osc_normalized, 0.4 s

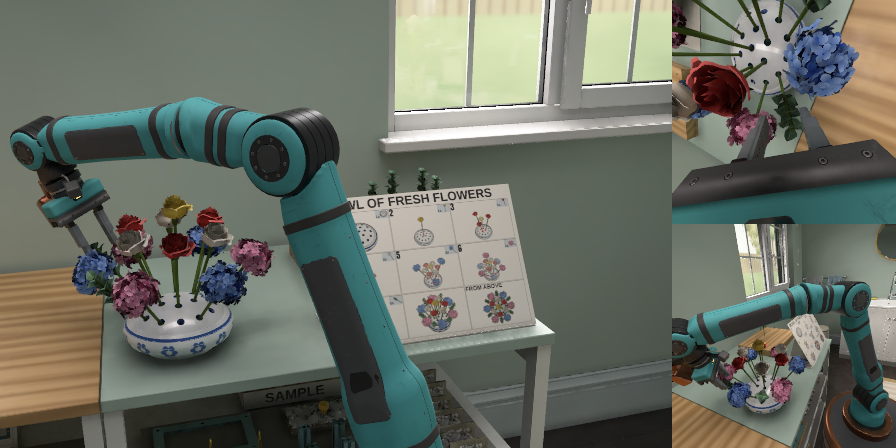R 461 585 953, 5 -38 -92, -68 66 -31, 43. Base. Camera -901 122 1423, 95 0 -30, 0 -100 -1

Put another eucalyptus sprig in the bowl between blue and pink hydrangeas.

[0.167, 0.007, 0.239, 0.039, -0.007, 0.021, 0.21, 0.000, 0.000, 0.000]
